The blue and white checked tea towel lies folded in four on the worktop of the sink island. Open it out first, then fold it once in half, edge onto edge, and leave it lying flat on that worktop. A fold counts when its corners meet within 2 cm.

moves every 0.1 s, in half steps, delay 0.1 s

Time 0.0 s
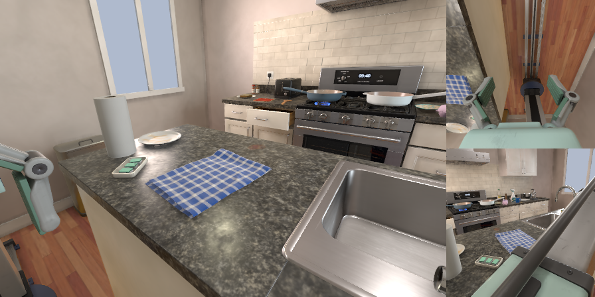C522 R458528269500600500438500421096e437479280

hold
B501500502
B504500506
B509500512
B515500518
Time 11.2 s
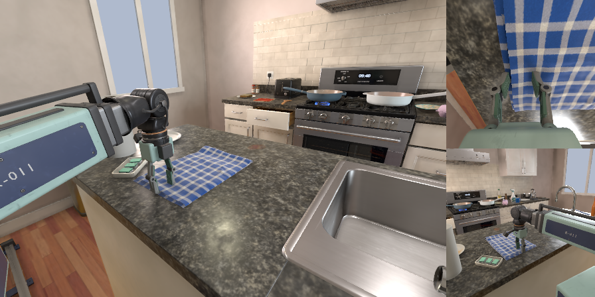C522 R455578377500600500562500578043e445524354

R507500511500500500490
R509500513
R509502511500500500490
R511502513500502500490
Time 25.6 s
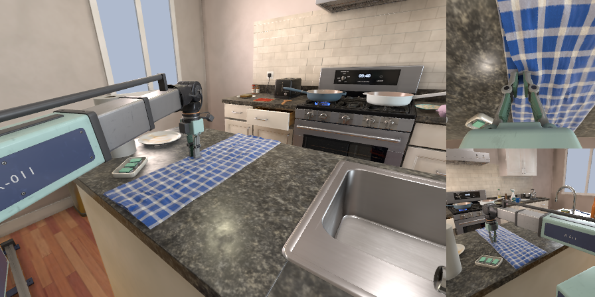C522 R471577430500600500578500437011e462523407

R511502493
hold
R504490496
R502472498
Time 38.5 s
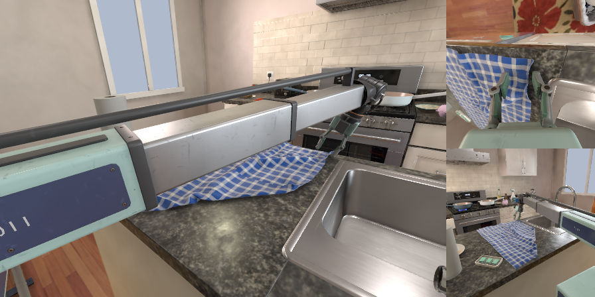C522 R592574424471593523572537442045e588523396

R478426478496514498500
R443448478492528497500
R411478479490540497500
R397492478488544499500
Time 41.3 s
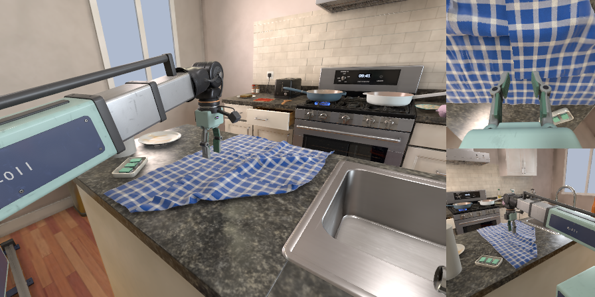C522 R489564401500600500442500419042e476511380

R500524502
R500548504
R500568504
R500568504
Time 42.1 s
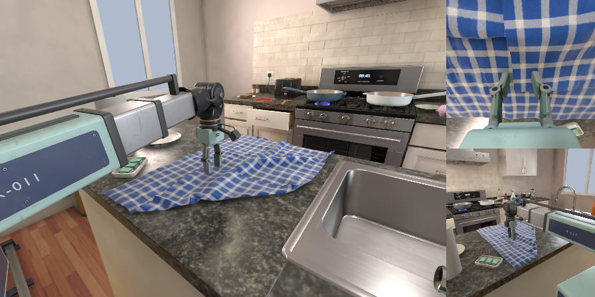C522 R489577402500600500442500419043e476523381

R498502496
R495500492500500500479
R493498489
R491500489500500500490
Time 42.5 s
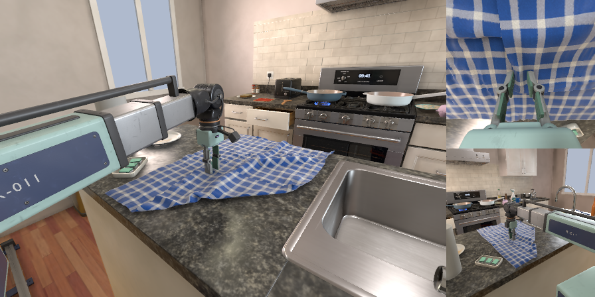C522 R489578401500600500442500419021e476523380

R491500487500500500490
R491500487500500500492
R491502487500500500494
R491502487
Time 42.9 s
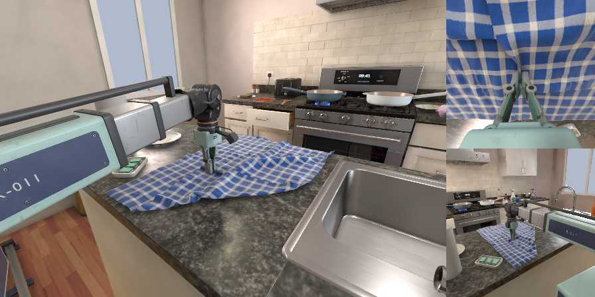C522 R487578399500600500442500419003e474523378

hold
R496498496
R500482498
R500462496
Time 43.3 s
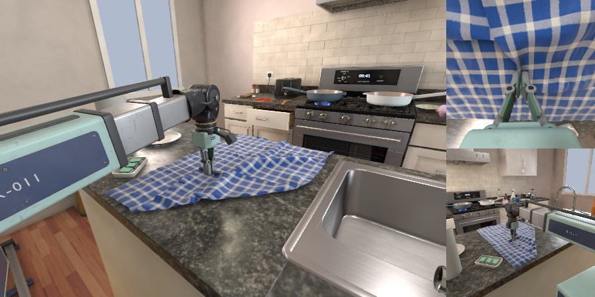C522 R486578398500600500442500419003e473524377

R500448494
R500446494
R500462496
hold
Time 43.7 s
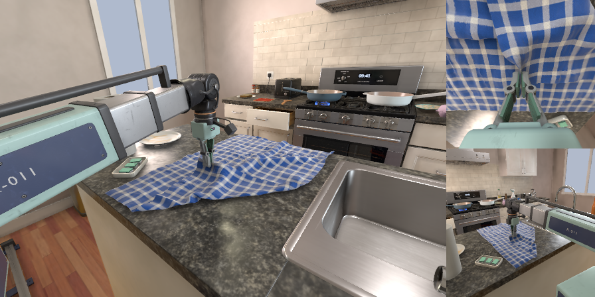C522 R486570397500600500442500419003e473518376

R500494498
hold
hold
R506472474504490500500
R512448451506478500500
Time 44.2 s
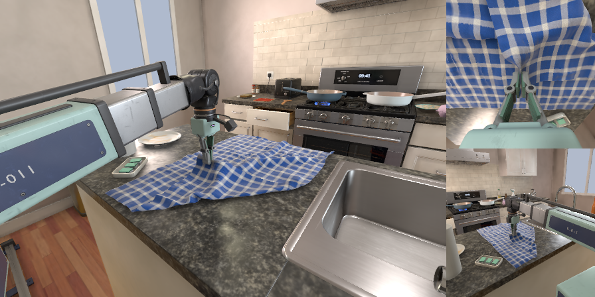C522 R486568397500600500442500419003e473515376

R517432429510466503500
R518434425512460503500
R518442423512456501500
R518448417512454501500
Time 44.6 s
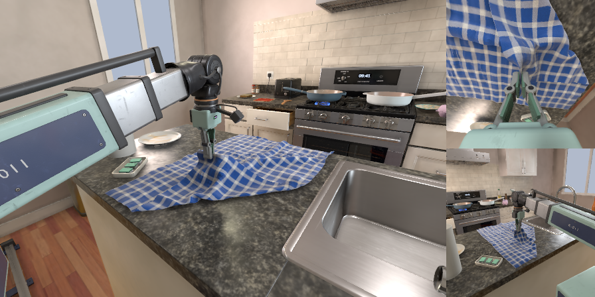C522 R488560389499600504453503412003e475508365

R521456411512452501500
R523462407512452503500
R523470401512452503500
R523478399512452501500
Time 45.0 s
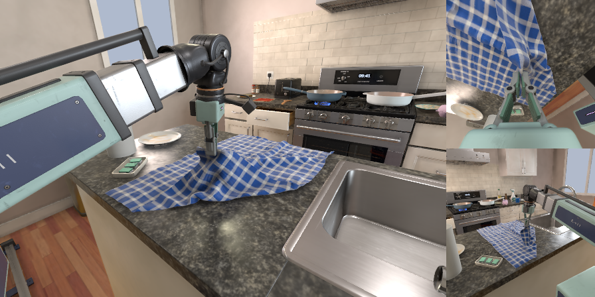C522 R491551374496599511478510403003e478502348

R524488397514452501500
R524494395514452501500
R524504395512454501500
R524510397512454501500
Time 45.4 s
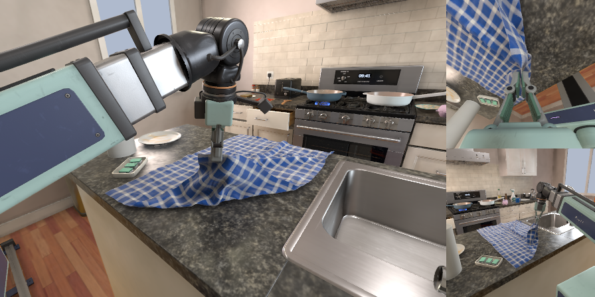C522 R496547355491598518509519402003e483500330

R523520401512454501500
R523526405512452503500
R521536409512452503500
R520542415512452501500
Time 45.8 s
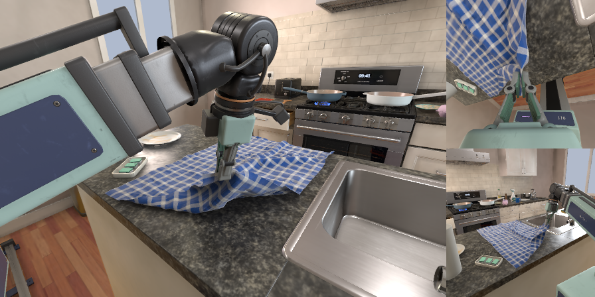C522 R500550338484596522535526410003e488504314

R518548423512452501500
R517554431512452501500
R517568437512452501500
R514580443512456501500
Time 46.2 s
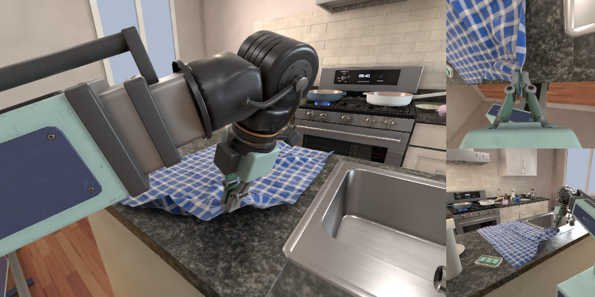C522 R503558324477594524558533425003e494511302

R511588455508466501500
R508584469504480500540
R503554482502492500540
R501520492500498500540
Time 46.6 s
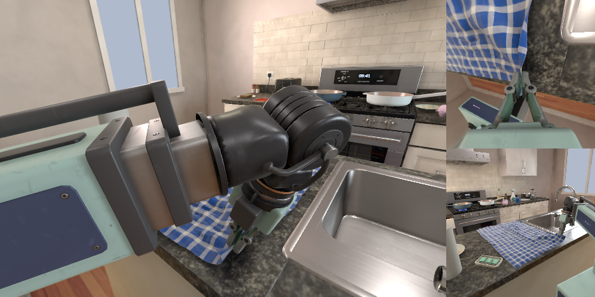C522 R505572316471593524572538441004e498523295

R500500498500500498527
hold
hold
hold
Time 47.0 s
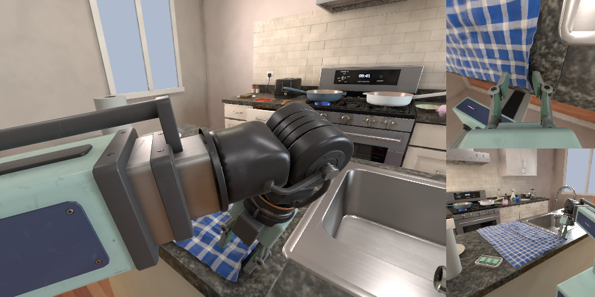C522 R505575315471593524572538442045e498525295

hold
hold
R508466497
R520438495498500500487
R539430517496500496500
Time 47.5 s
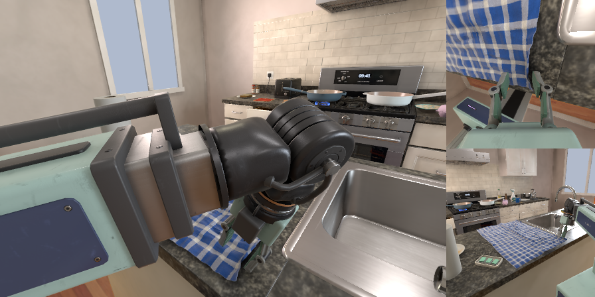C522 R506572315471593524572537442045e498524295

R555450544493500491500
R565474573491500489500
R570490585489500487500
R569498591489500485500
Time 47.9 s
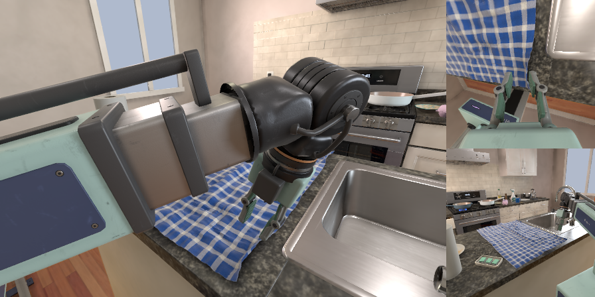C522 R515564322475595520574532440032e504515301

R569502591489500485500
R569502591489500485500
R569502591489500485500
R569502591489500485500
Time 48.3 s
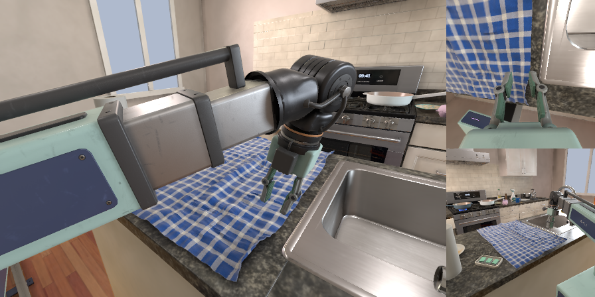C522 R527564338483598513576521439032e513513318

R569502593489500485500
R569502593489500483500
R569502591489500483500
R569502591489500485500
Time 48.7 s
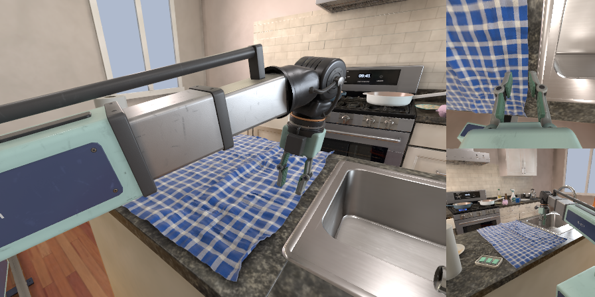C522 R539564353492600506578510438032e521512335

R566502587489500485500
R548502562
R524500532
R507500509
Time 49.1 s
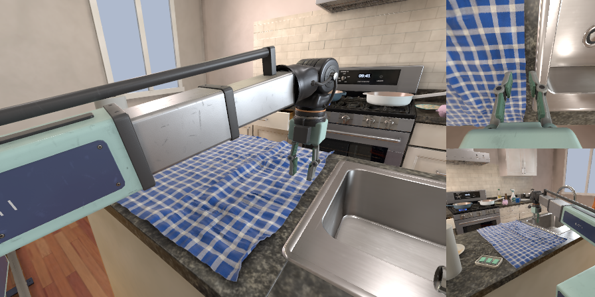C522 R549565366499600500578500437032e528512352

hold
hold
hold
R502522500
R504546498
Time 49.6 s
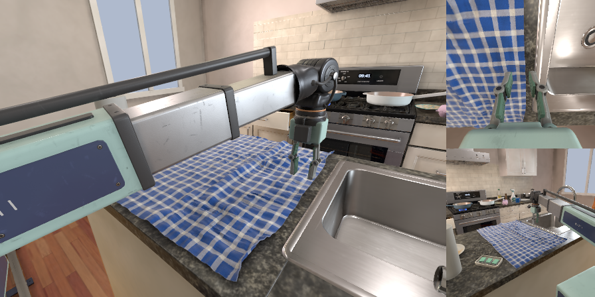C522 R549565367500600500578500437032e529512353

R506562498
R504562498
R504550500
R502538500
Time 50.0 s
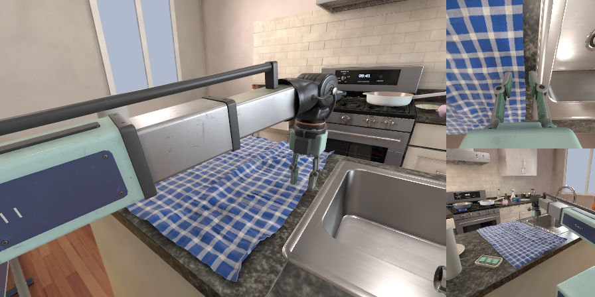C522 R550572367500600500578500437032e530519353

hold
R500510500500500500489
R496502504
R492500505500500500480
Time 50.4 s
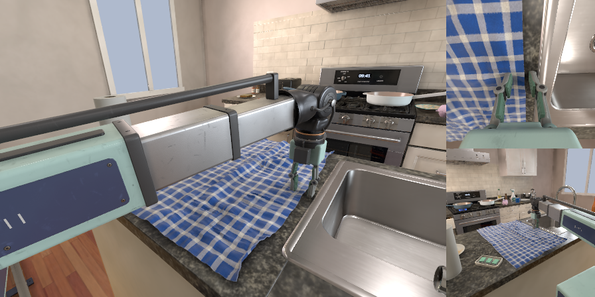C522 R550578367500600500578500437030e530523352

R487500509
R487502509500500500494
R487502509500500500495
R489502509
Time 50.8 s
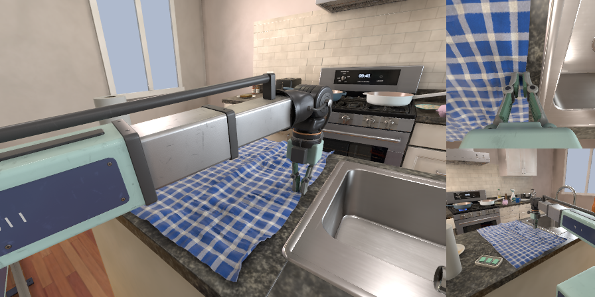C522 R549578368500600500578500437001e528523354

hold
R496498504
R498482502
R496462502
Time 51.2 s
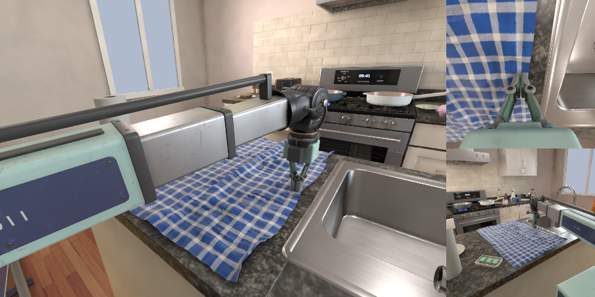C522 R547578369500600500578500437001e527523355

R496448502
R496446502
R498460502
hold
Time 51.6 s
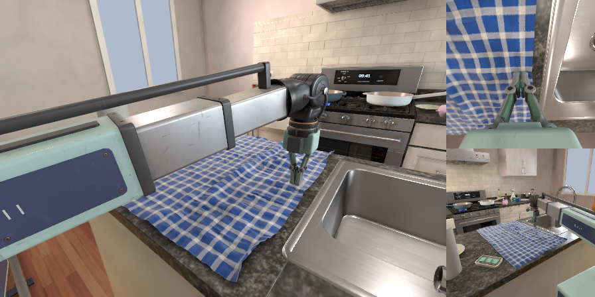C522 R547571369500600500578500437001e526517355

hold
hold
hold
R523512510500500500540
R543524519500500500540
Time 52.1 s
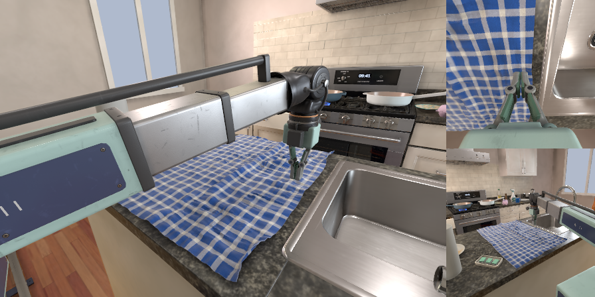C522 R547568370500600500578500437001e526515355

R543540519500500500540
R525548512500500500539
R508546503
R502536500
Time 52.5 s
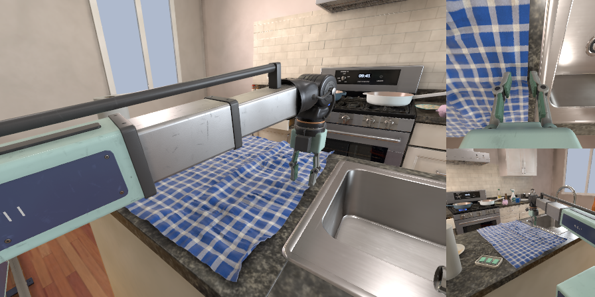C522 R552574372500600500578500437042e532520358

hold
R498510500500500500489
R496502502
R492500505500500500479
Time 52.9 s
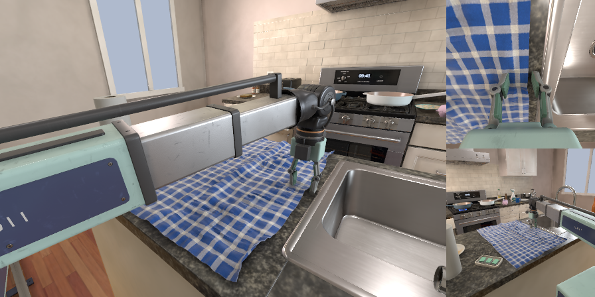C522 R553578372500600500578500437043e532524358

R489500509
R487502509500500500490
R487502511
R487502511500500500494
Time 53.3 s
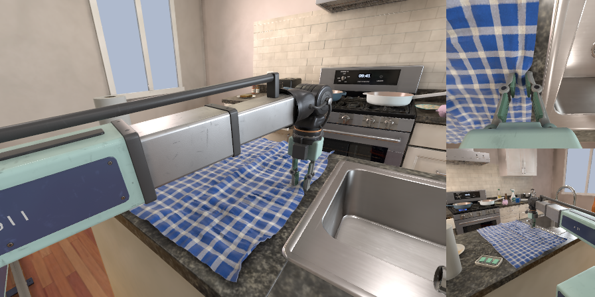C522 R551578373500600500578501437012e531523359

R487502511498500500494
R487502509
R491502507
R496498504
